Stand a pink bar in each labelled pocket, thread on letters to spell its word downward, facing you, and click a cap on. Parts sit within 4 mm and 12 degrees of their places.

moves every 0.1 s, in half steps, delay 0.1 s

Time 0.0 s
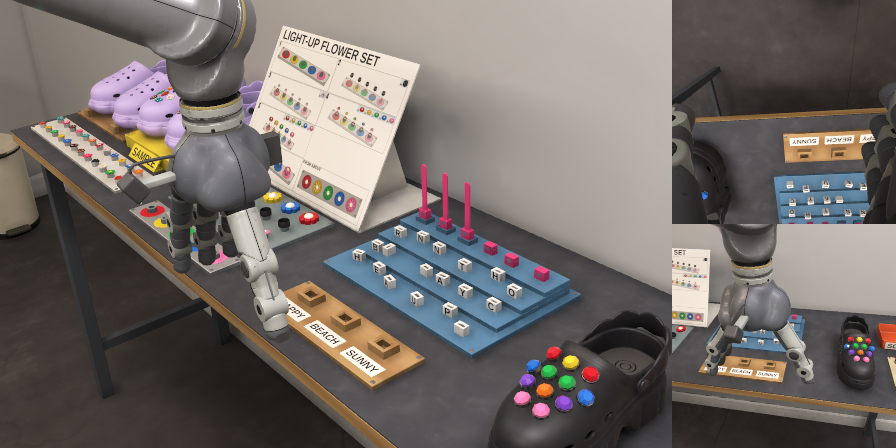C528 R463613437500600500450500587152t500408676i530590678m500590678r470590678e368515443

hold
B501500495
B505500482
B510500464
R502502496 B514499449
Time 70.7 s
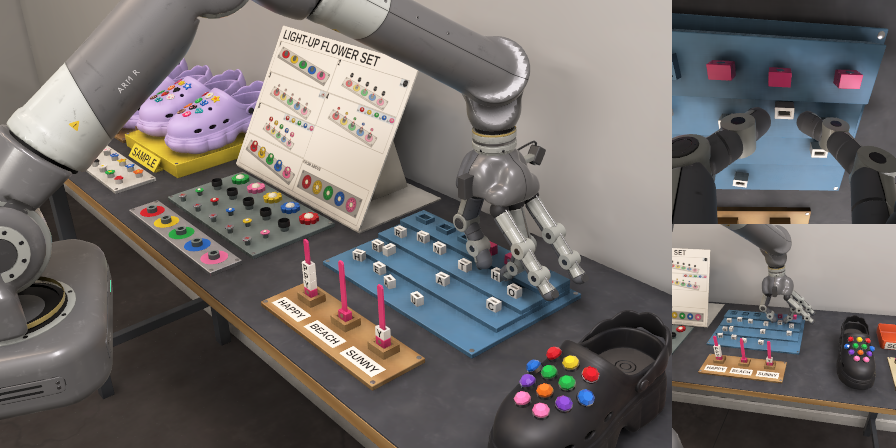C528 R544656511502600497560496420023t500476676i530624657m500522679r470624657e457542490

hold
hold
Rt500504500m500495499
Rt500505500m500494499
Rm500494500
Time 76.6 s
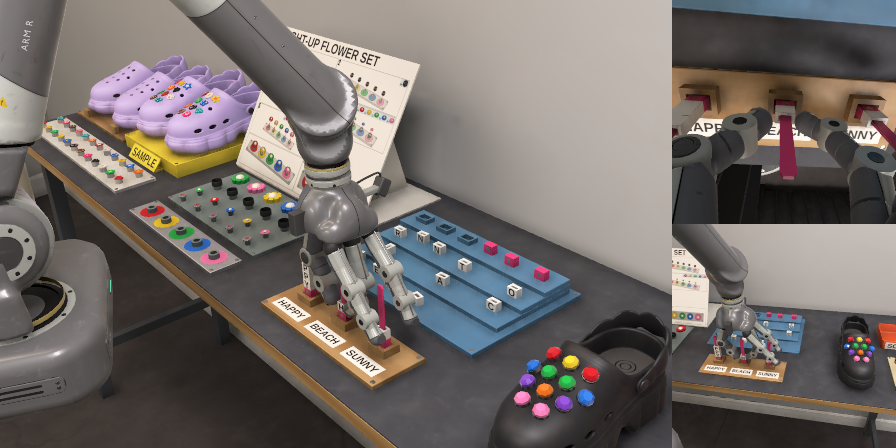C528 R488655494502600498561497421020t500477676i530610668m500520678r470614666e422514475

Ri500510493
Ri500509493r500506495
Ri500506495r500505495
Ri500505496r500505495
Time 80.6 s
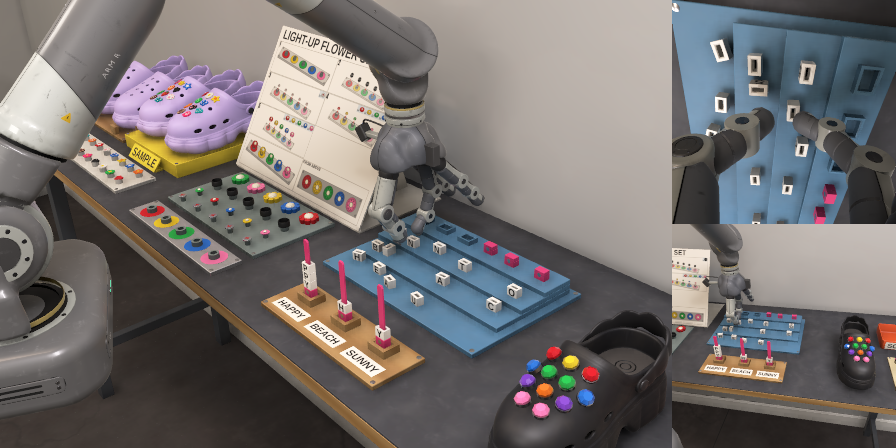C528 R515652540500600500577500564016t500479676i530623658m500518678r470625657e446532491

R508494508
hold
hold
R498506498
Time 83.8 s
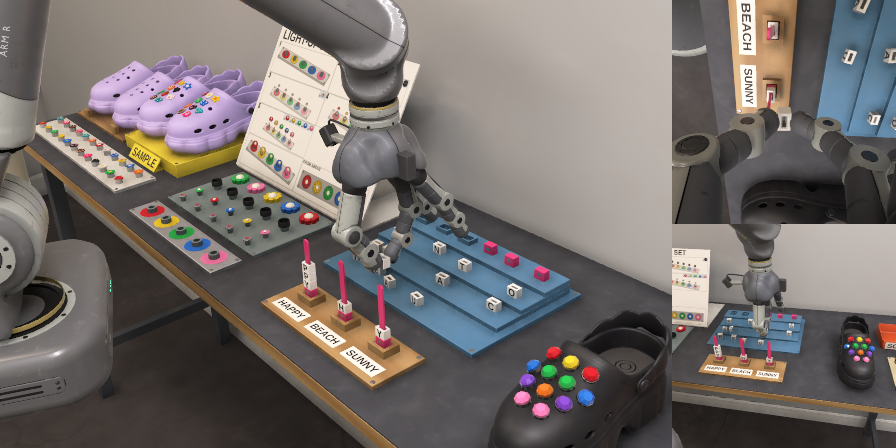C528 R502631481500600500580500560008t500484676i530614666m500515678r470611668e420512464

R495494480
R498498494
R500500498
hold
R500504500500502500500
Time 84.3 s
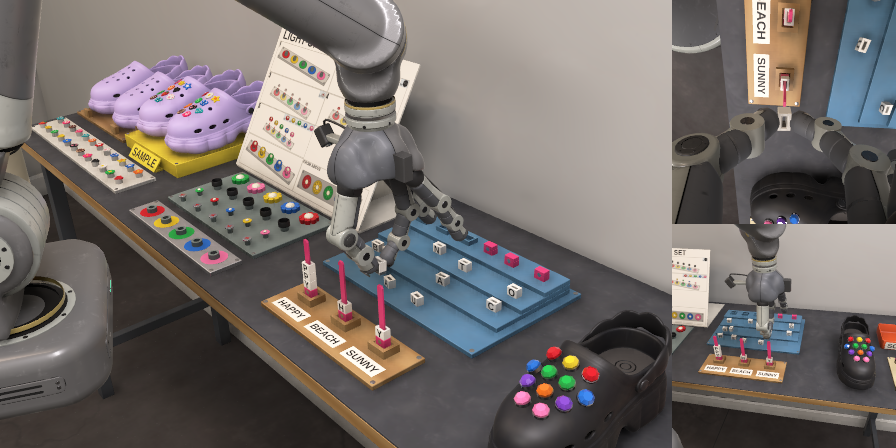C528 R501630477500600500580500560008t500484676i530614666m500515678r470611668e417511463

R500514500504502496500
R500524498506504494500
R498524498
R498520500502500498500
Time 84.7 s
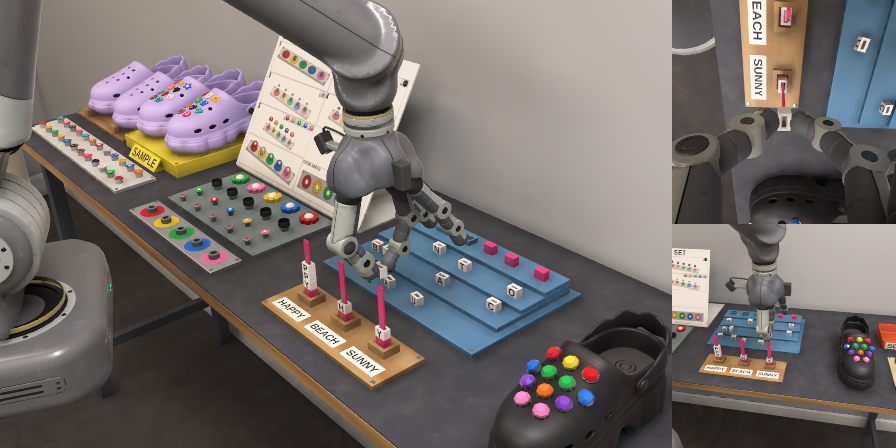C528 R501632477502600502581497558008t500484676i530614666m500515678r470611668e417511462

R500518502
R500518500
R500534500
R500554500
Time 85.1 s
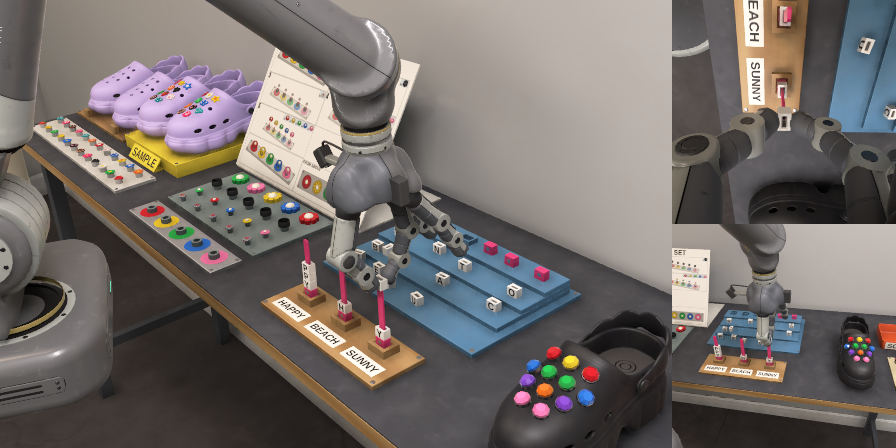C528 R501637477503600503581496558008t500484676i530614666m500515678r470611668e419512463

R500562500
R500558500
R498540500
R500520500
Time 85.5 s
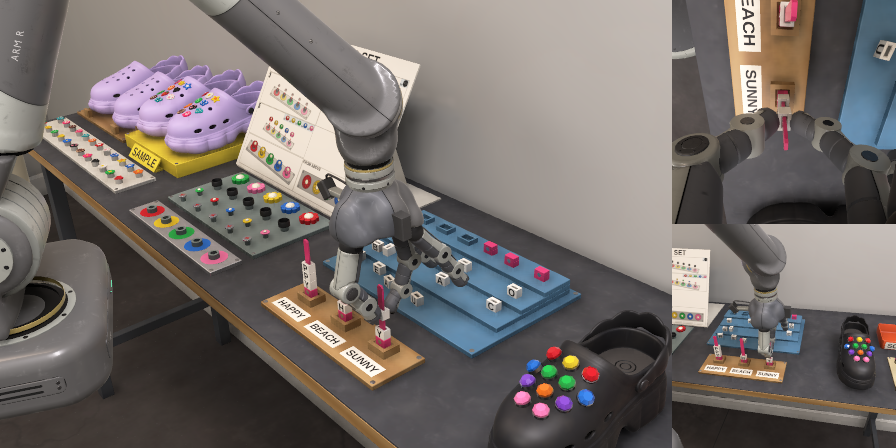C528 R501649477503600503581496558008t500484676i530614666m500515678r470611668e426514464

R500506500
R500502500
hold
hold
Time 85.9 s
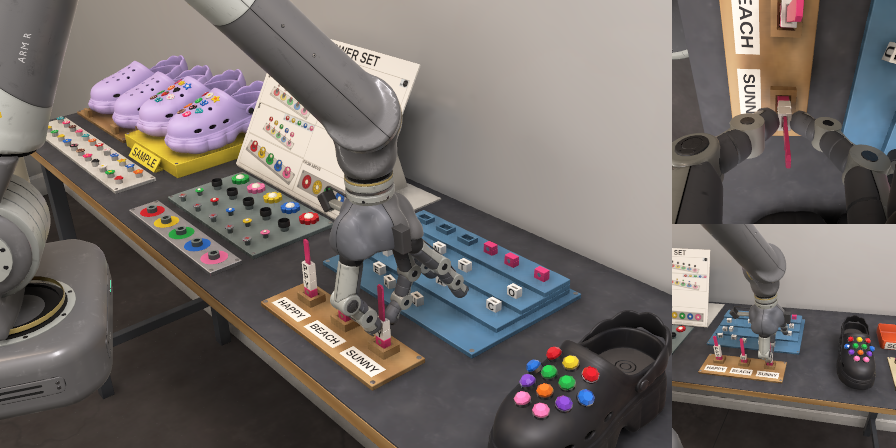C528 R501652477503600503581496558008t500484676i530614666m500515678r470611668e428515464

Rt500501500i500502499m500497499
Rt500501500i500501500m500499500
Rt500499500m500502500
Rt500497500m500503500
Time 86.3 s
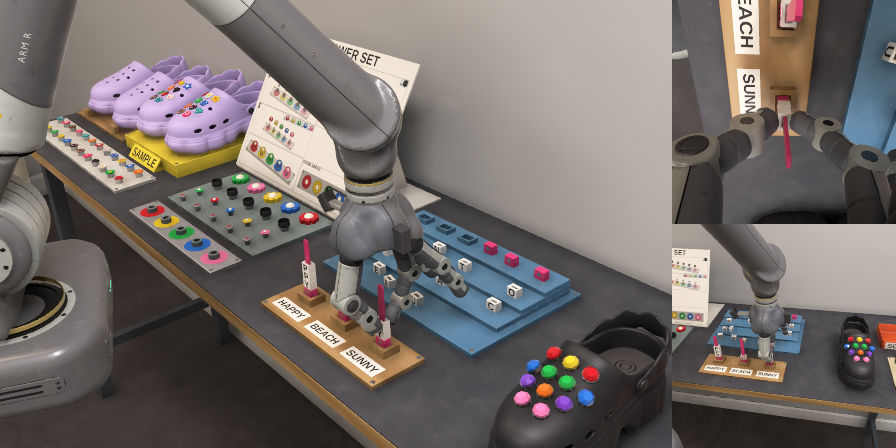C528 R501652477503600503581496558009t500483676i530615666m500515678r470611668e428515464

Rt500496500m500504500
Rt500493500i500503497m500506500r500504497
Ri500507494r500509494
Ri500505496r500510492
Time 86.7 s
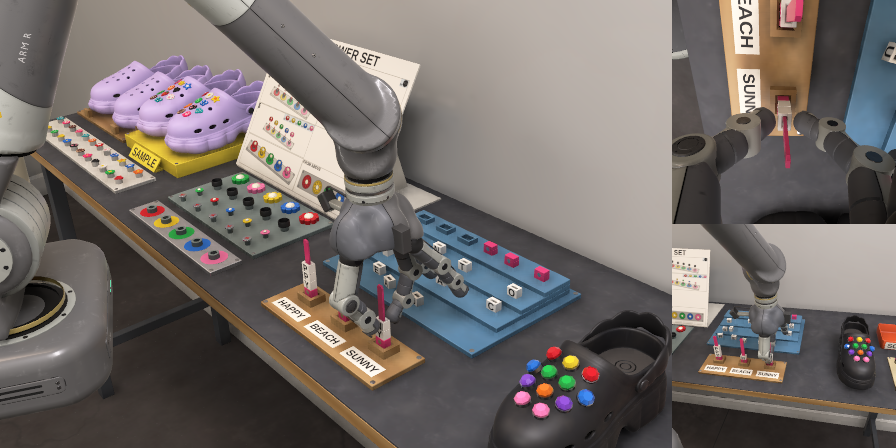C528 R501652477503600503581496558017t500479676i530613667m500520679r470612667e428515464

Ri500506495m500501500r500508493
Ri500505496r500506495
R500490500i500505496
R500472500i500505496
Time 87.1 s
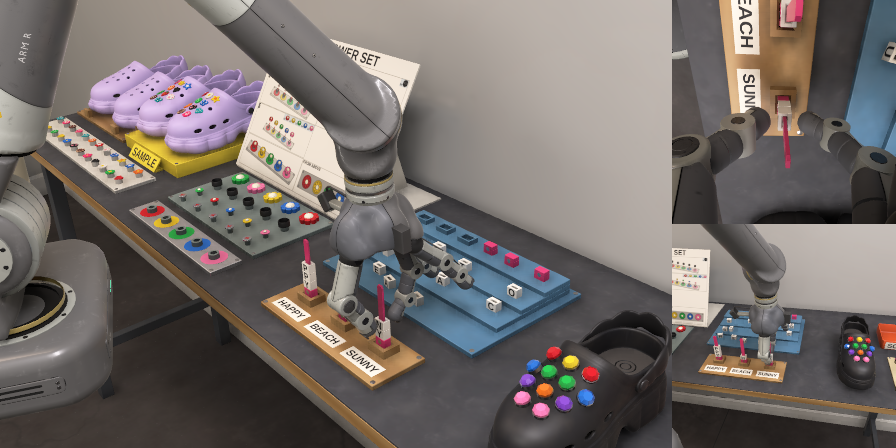C528 R501652477503600503581496558024t500475676i530614666m500523679r470623659e428515464

R500446500500490500500i500505496
R500418500500474500500i500505496
R504408508500460500500i500505496
R512414525498450502500i500505495
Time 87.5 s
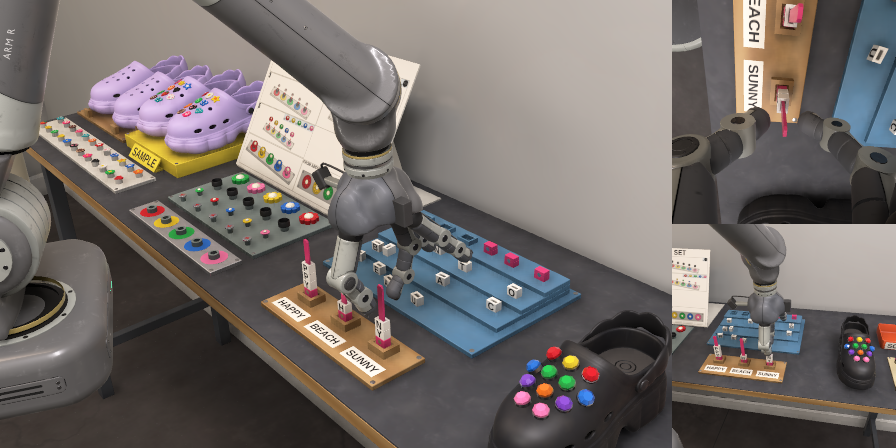C528 R501638477503600503573495568024t500475676i530620661m500523679r470624657e418511462

R523446551498440502500i500504496
R535494576498434502500i500505496
R541530590496430502500
R543542592498428500500i500504496
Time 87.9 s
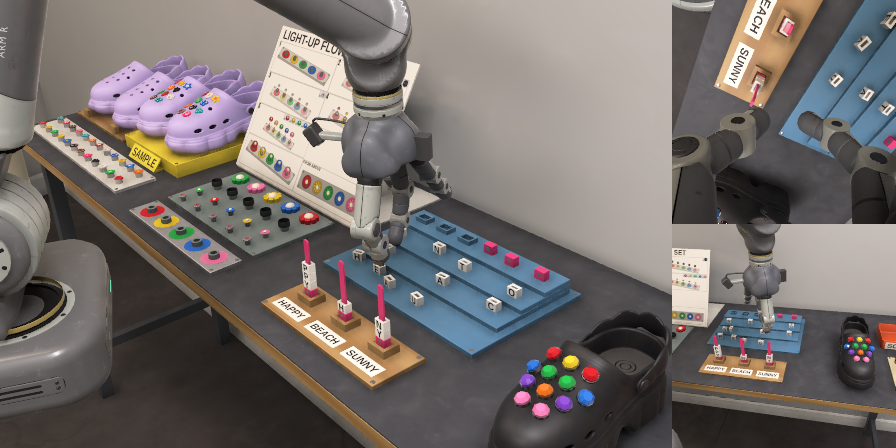C528 R506629487501600503540497591024t500475676i530621660m500523679r470624657e421512464

R541540590500428500500i500501499
R539540588500430498500
R539542592498432498500
R539540592498438498500
